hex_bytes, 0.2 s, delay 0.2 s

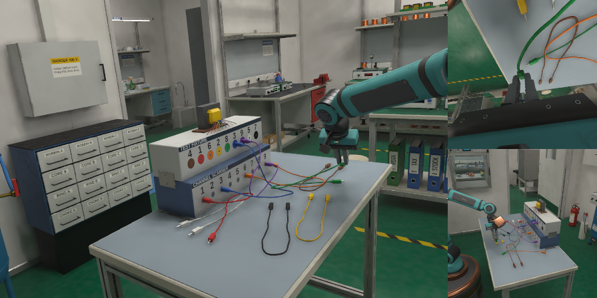R 359 373 1117, 26 87 42, -86 1 51, 12. Camera 481, -2 26 97, 100 9 0

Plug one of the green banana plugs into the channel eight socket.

77491F81D645784528FFF
